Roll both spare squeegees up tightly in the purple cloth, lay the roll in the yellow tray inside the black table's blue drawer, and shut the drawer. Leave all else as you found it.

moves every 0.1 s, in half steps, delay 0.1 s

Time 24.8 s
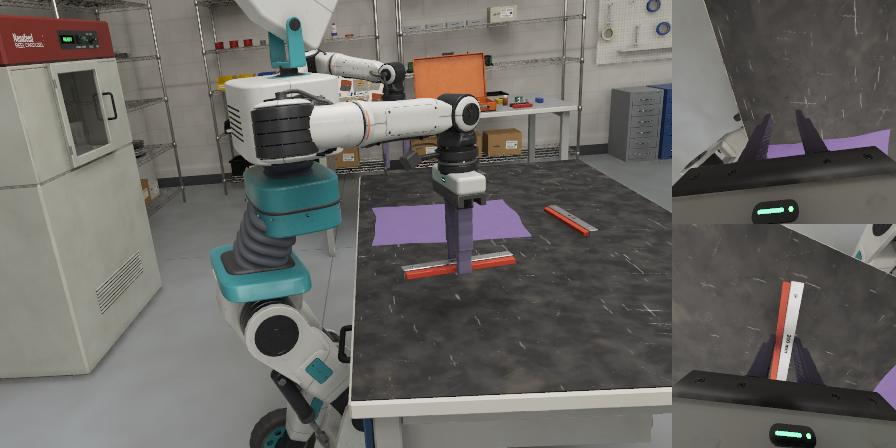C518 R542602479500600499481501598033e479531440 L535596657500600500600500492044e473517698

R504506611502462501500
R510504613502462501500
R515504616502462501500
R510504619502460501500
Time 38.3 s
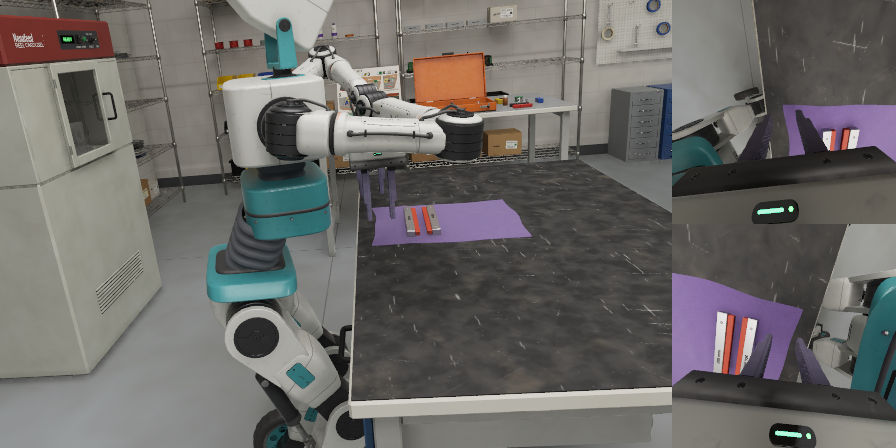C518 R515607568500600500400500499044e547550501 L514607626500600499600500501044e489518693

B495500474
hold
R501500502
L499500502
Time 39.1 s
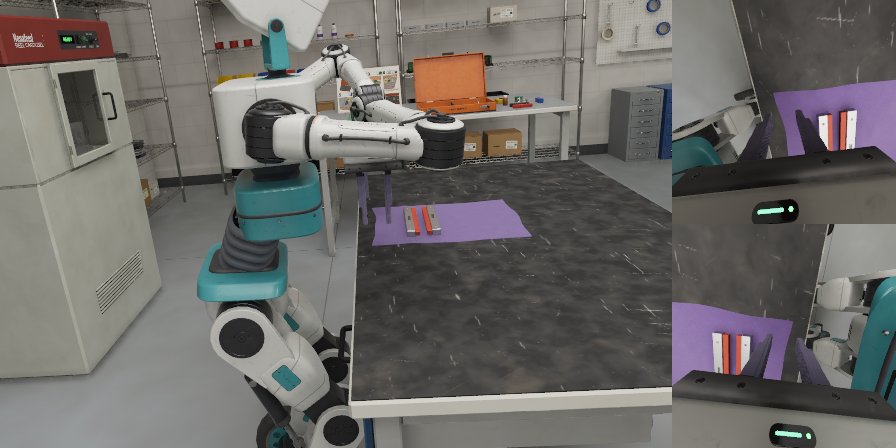C518 R512607562500600500400500508044e539550493 L516607620500600499600500492044e497518689

R503540503501500498500 L505540504
R503542503 L505542504501500498500
R501536502501498498500 L504536501
R501532502 L500532500
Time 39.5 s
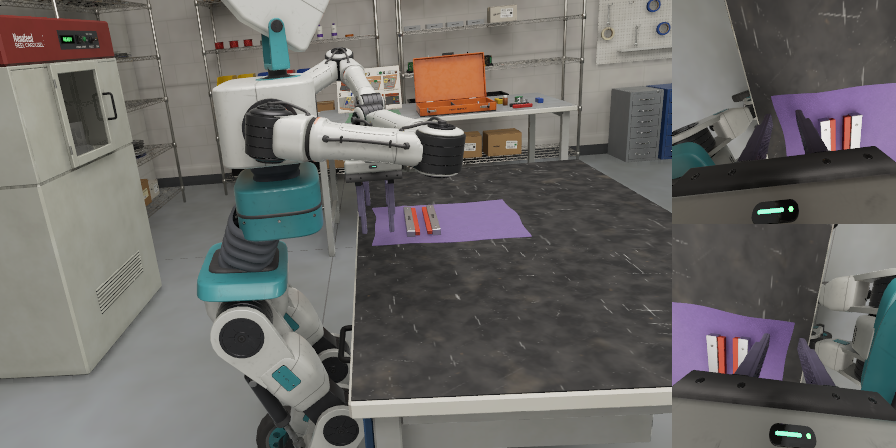C518 R513614563501600500400501508053e538553493 L517614620501600500600499492051e499521689

R502526501 L500526500
R500514500 L500514500
hold
hold
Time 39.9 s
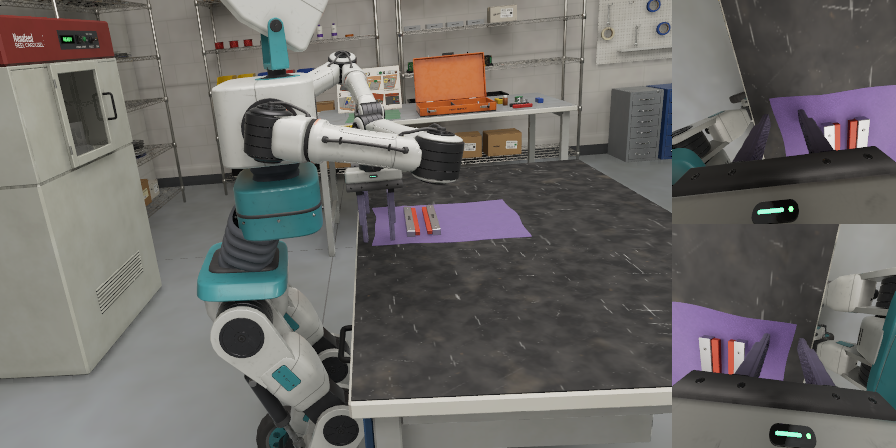C518 R513618563502600500400502507052e537556493 L517618620502600500600498492052e500523688

R499508498500500500490 L500508500500500500490
R499510498500500500478 L501510498500500500477
R499510496
R501510496500502500470 L501510496499500502465
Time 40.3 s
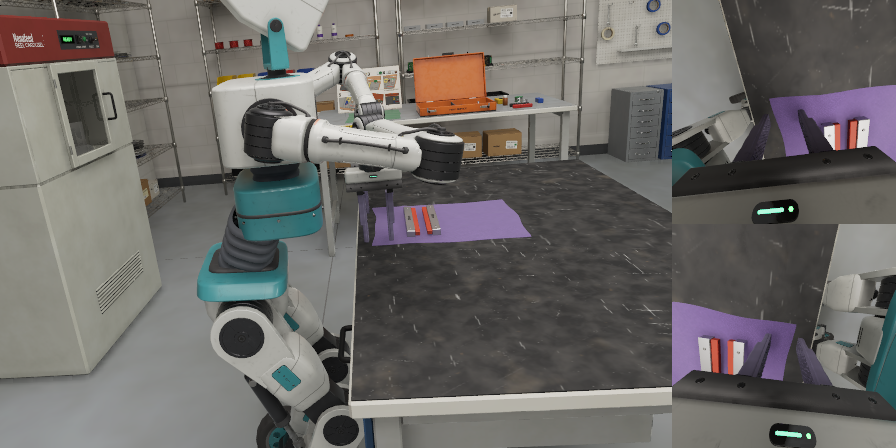C518 R513618563502600500400502507036e537556493 L517618620502600500600498492050e501523688

R497510495499500502500
R491510493499500504490 L488510497499500504490
R491510493499500504490 L487510496499500504490
R490510493499500504494 L484510498501500504494
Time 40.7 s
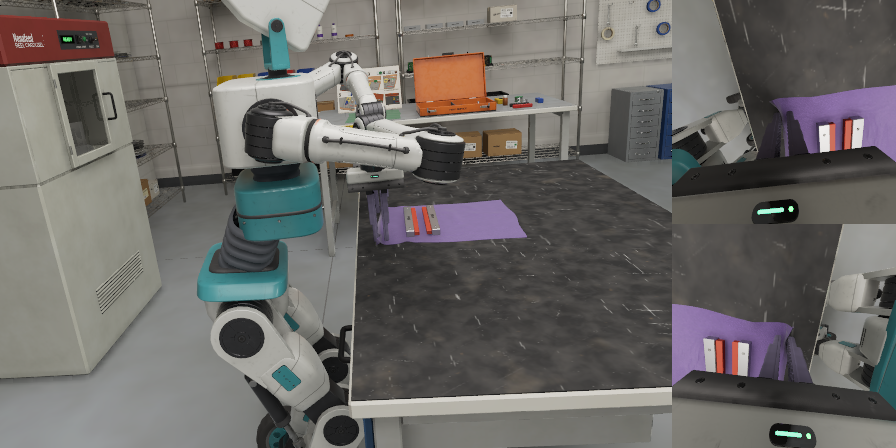C518 R514618563503600500400503508011e537555492 L519618619503600500600497493011e501523688

R488510492499500504495 L486510498501500504495
R487510494
hold
hold
hold
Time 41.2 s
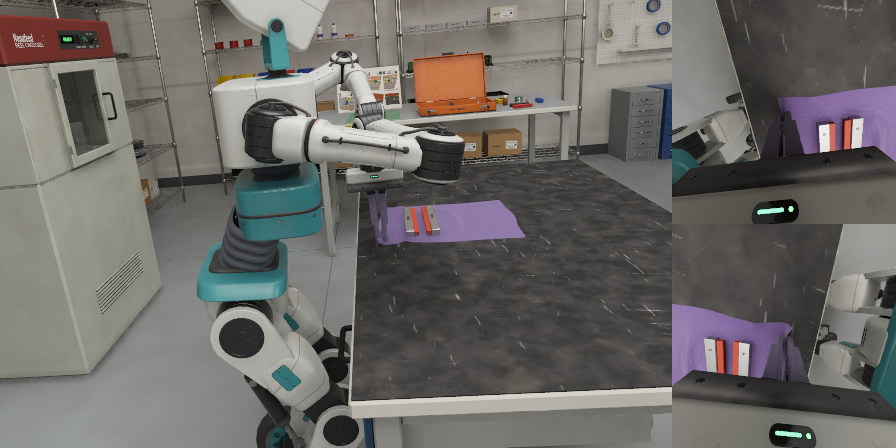C518 R514618563504600501400504508006e537555492 L519618619504600500600496493004e502523687

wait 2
R495494496498500508500 L494494500
R505476497 L503476503500500508500e494486500
R527464499501500504495 L528464504e494478498
R544464500 L545464502e500480494
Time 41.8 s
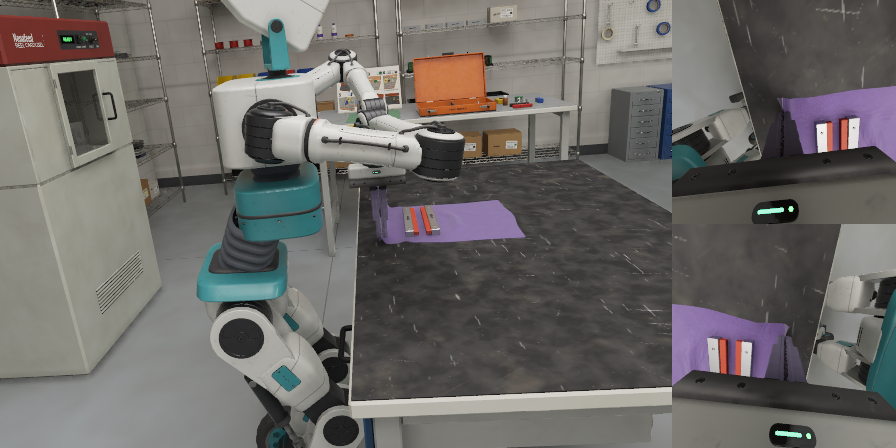C518 R515615562501600500400501507003e537554491 L520615620501600500600499493002e501522687

R559474498 L557474497
R566484495 L563484497
R564494495 L563494497
R557502497 L557502495
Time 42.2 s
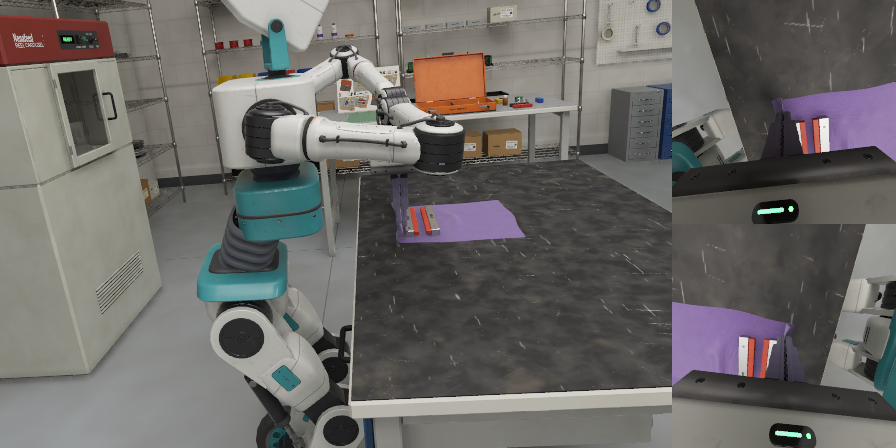C518 R528610562500600500400500507002e537550488 L532610619500600500600500493002e503519685

R553508496 L551508496
R549510495 L549510497
R540510497 L542510497
R532510498 L534510499e515500483
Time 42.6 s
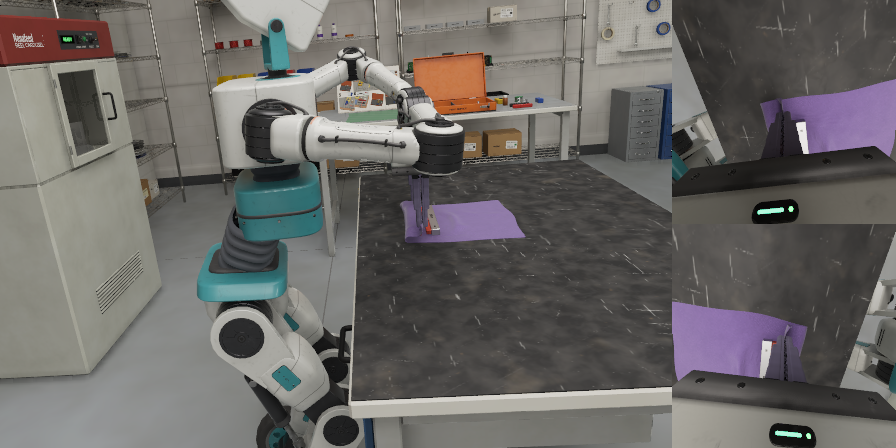C518 R540611561500600500400500507002e537550486 L544611618500600500600500493002e508521681

R519506499 L519506499
hold
hold
hold
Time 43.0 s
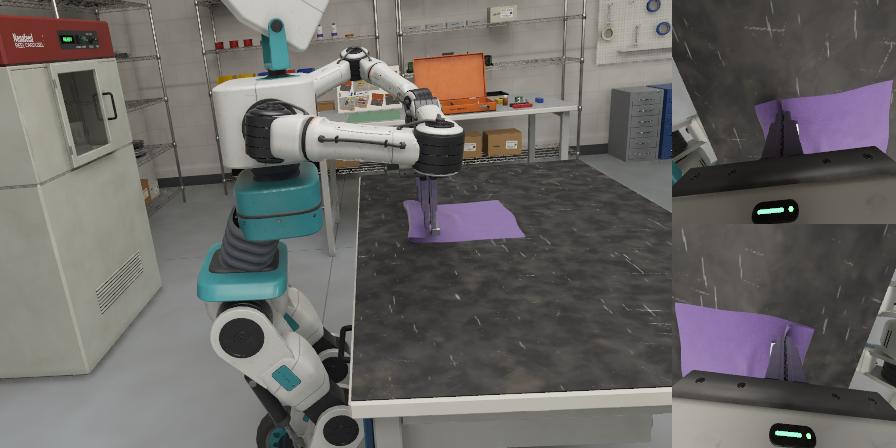C518 R543612561500600500400500507002e537550486 L547612618500600500600500493002e510521678

R504500499500500500534 L506500500500500500533
R511500499 L513500499
R515500500 L515500500
R517500499500500500540 L515500500500500500540
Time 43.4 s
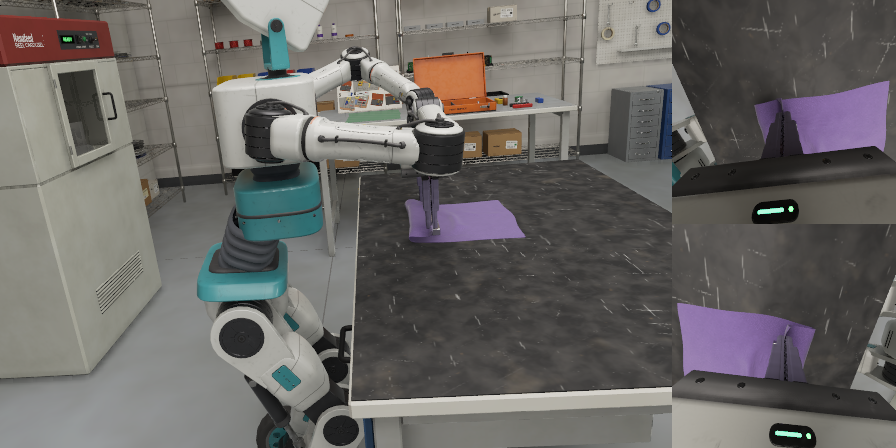C518 R544612561500600500400500507002e537550486 L548612618500600500600500493002e510521678

R528492497500500500540 L526492497500500500532
R542484497500500500526 L543484495
R559482496 L561482496
R576482494 L576482494
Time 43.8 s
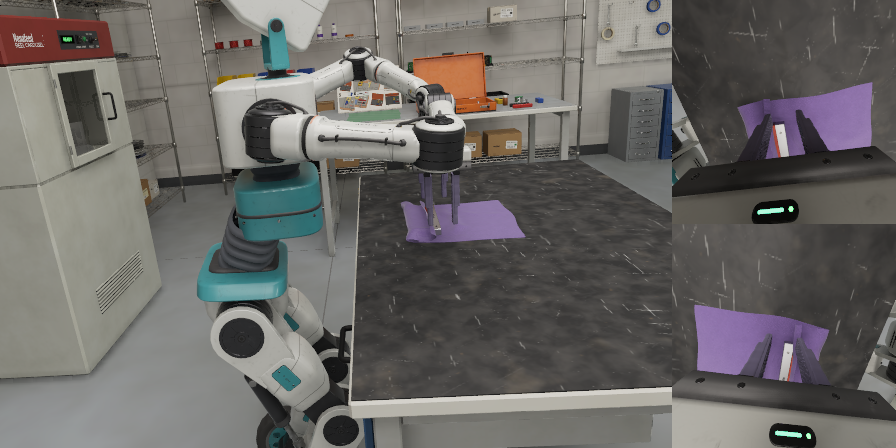C518 R552610560500600500400500507044e537549486 L556610617500600500600500493044e512521675

R591486492 L591486492
R598494490 L598494490
R601500489 L602500491
R601502489499500498500 L600502492
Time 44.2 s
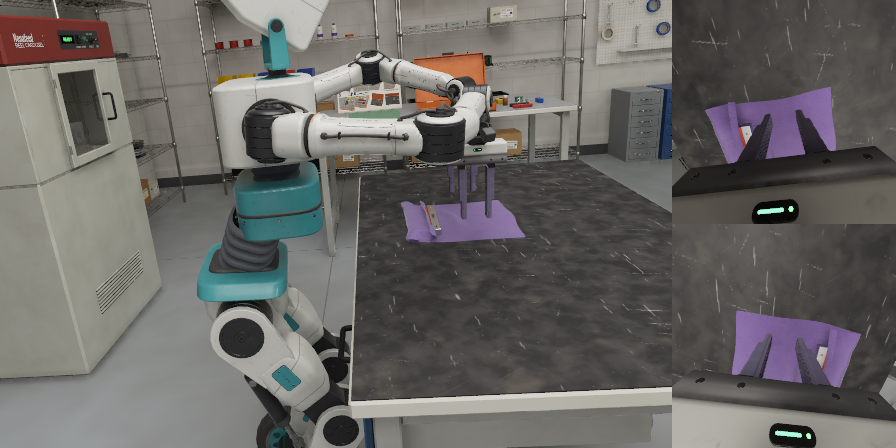C518 R572607558499600500400499507044e538547491 L577607615499600500600501493044e520524665

R592502490 L591502492
R577502492 L579502493
R551502496 L553500496
R530500498 L530500498
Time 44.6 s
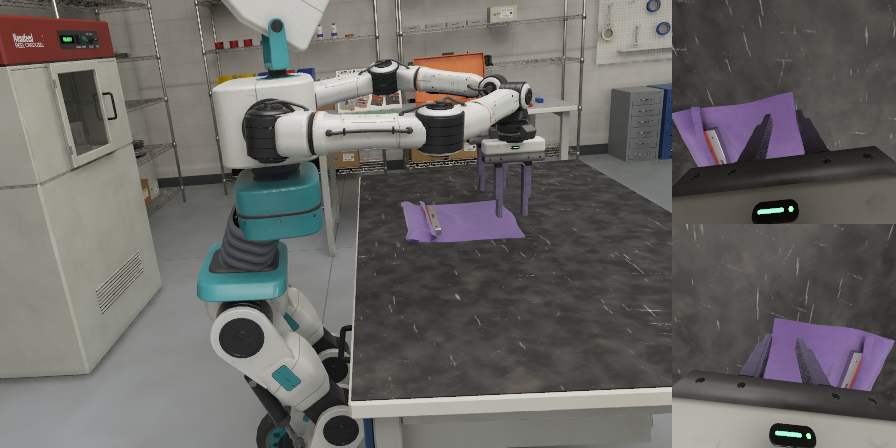C518 R591608556499600500400499507044e540545500 L595608614499600500600501493044e528531648

R513500499 L515500500
hold
hold
L499500502
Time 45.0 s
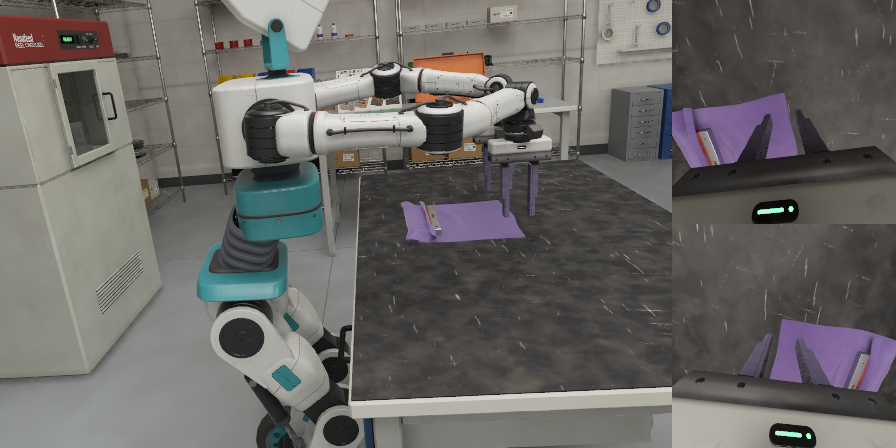C518 R593608556500600500400500507044e540544503 L598608613500600500600500493044e529532643

R500504500500500500509 L499502502500500500509
R500520500499500502500 L499518498
R500536500 L498536493
R500540500 L498542493
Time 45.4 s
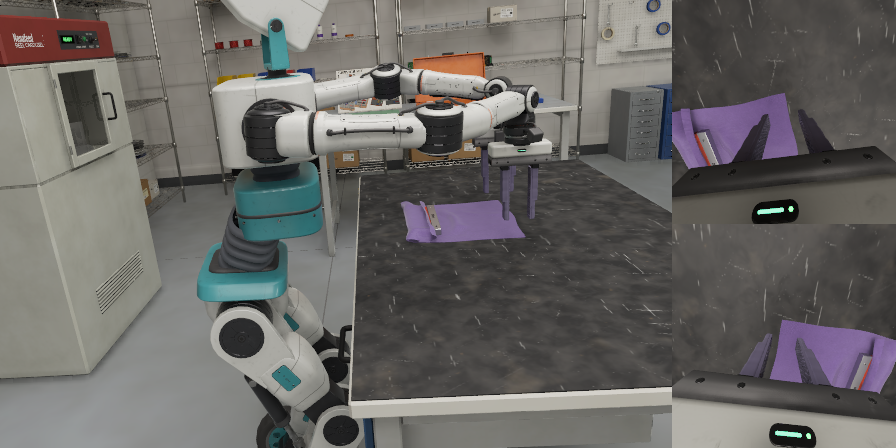C518 R593611556499600500400499507044e540545503 L597610613500600500600500493053e529533643

R500536500502500501500 L499536496
R498530499 L499532498
R500526500500500500492 L501526498500500500492
L500514500
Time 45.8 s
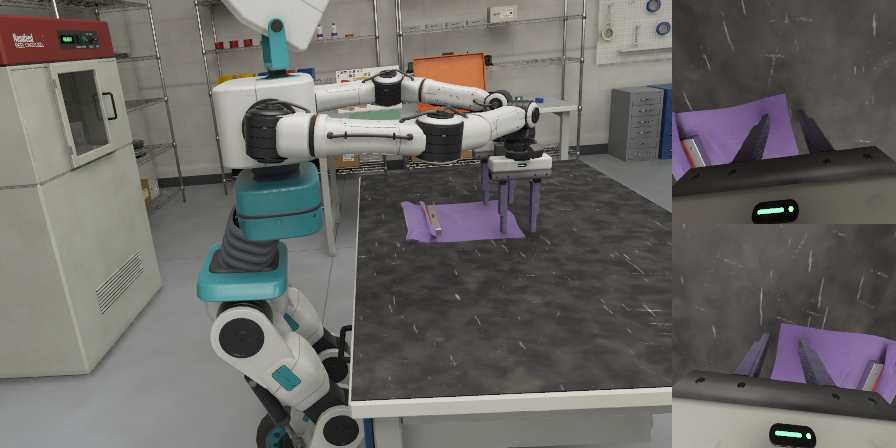C518 R593618556499600500400499507053e540549503 L597618612500600500600500493053e530537643

R499510502500500500478 L499510502500502500478
R503510503500502500500
R506510502500502500490 L499510504499500502466
R507510504501500498490
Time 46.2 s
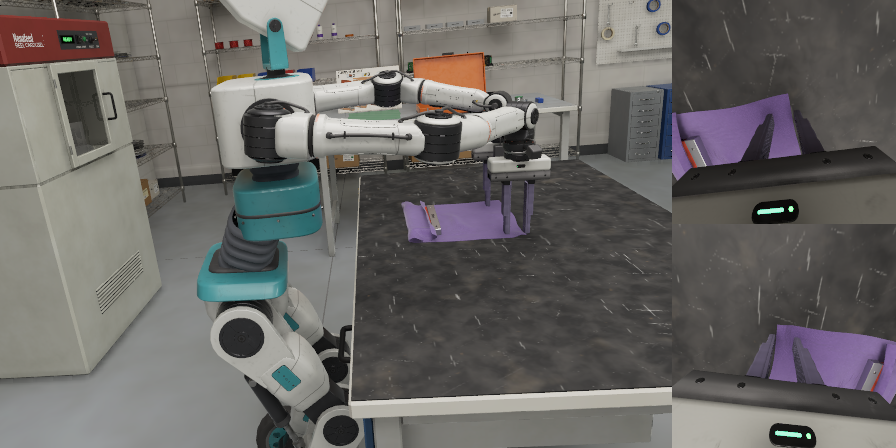C518 R592618556498600500400498508026e540550504 L596618612499600500600501492027e530538642

R508510502501500498490 L509510505501500498490
R507510504501500498490 L509510507501500498490
R508510502501500498492 L509510507501500498494
R508510502501500498492 L509510507501500498494
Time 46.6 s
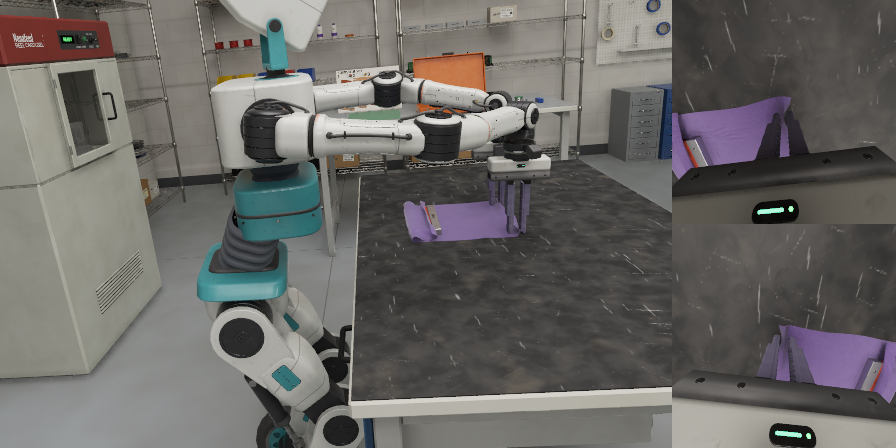C518 R592618557498600500400498507009e540550505 L596618613498600500600502492006e530538642

L509510505
hold
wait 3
R502488501 L503488503
R494464498499500496500 L496464501499498496500e493460525
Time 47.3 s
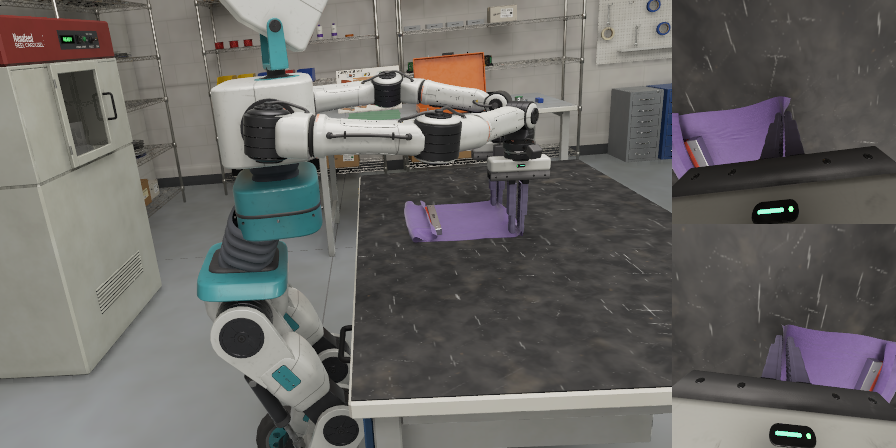C518 R592618557498600500400498507007e540550505 L596618613498600500600502492003e530538642

R478436498499500496495 L477436500499498496495e484440541
R455420498 L454418502e476438556
R429422503 L427422502e466438569
R405432507 L405430505e453436578
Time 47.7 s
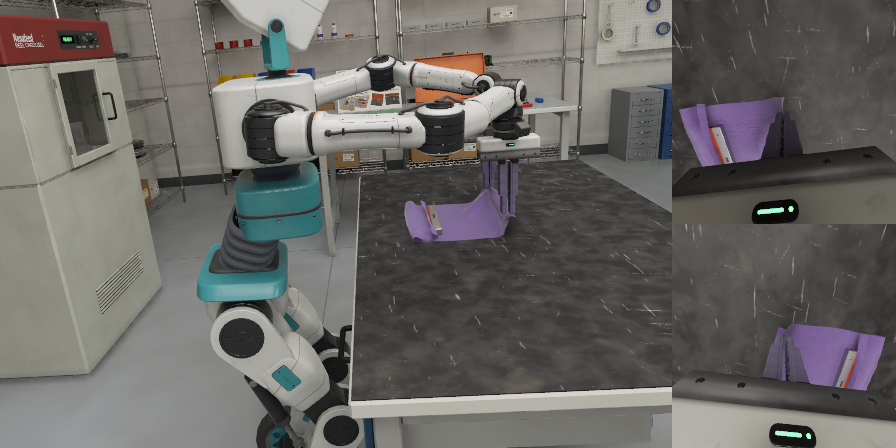C518 R585604557500600500400500507006e540544499 L589604613501600500600499493003e527527651

R388440506 L388440506
R384452507 L384452507
R426474506 L426474506
hold
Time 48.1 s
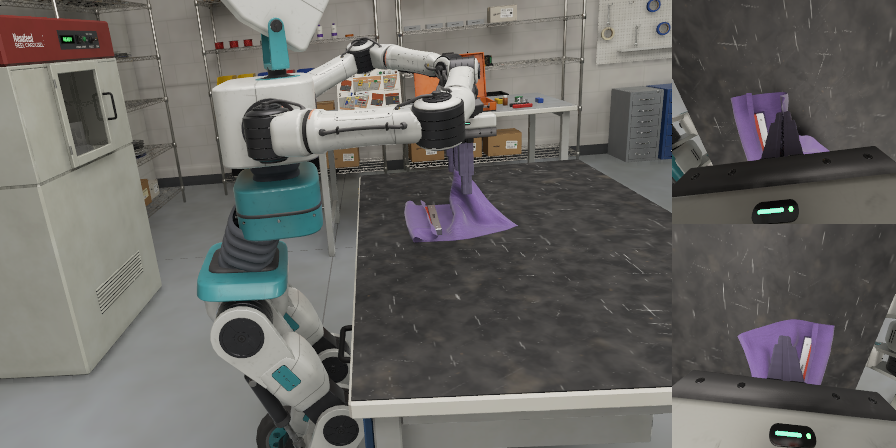C518 R562592558501600500400501507000e538539489 L566592614502600500600498493002e516515668

R500502500
L500502500
hold
hold
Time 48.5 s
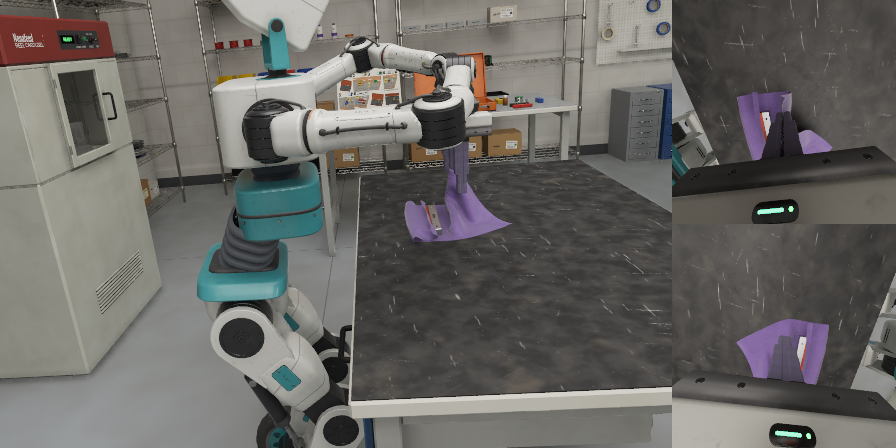C518 R561592558500600500400500507000e538539489 L565592615500600500600500493002e514515669

hold
R500500500 L500500500
hold
R504502501500498500540
R512508508500492500540
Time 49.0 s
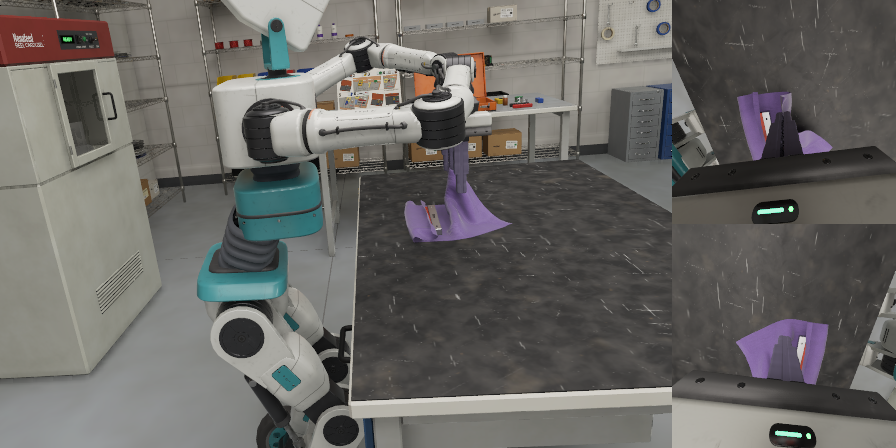C518 R561592558500600500400500507000e538539489 L565592615500600500600500493002e514515670

R522514517500486500540
R537522525500478500540
R548530530500470500540
R553532533501468498540
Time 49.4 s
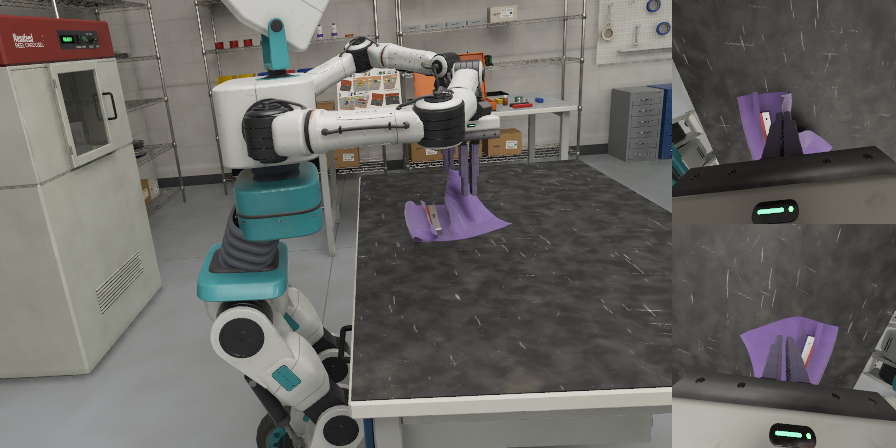C518 R568595563499600500400499493018e539540493 L565592615500600500600500493002e514515670

R552530535501468498521
R551530535501468498500
R553530533501468498500
R551530533501468498500
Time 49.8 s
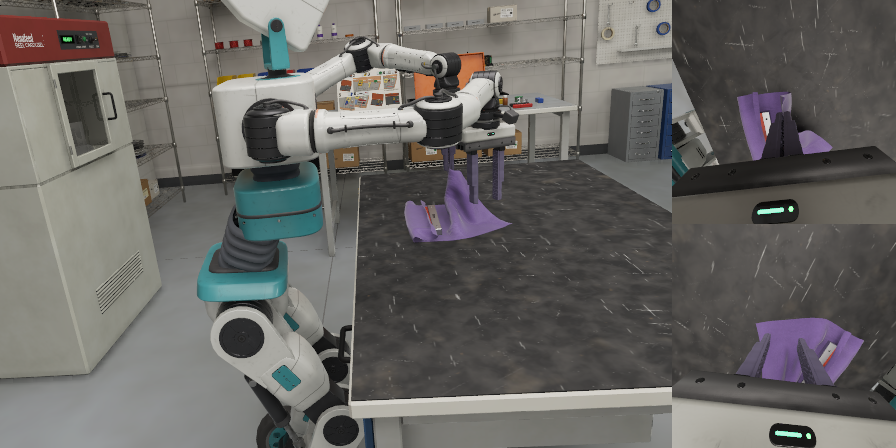C518 R579602570499600499405499469050e540542505 L565592615500600500600500493002e514515670

R547528532501470498500
R533520522501478498500
R520510512501488498500
R509504505
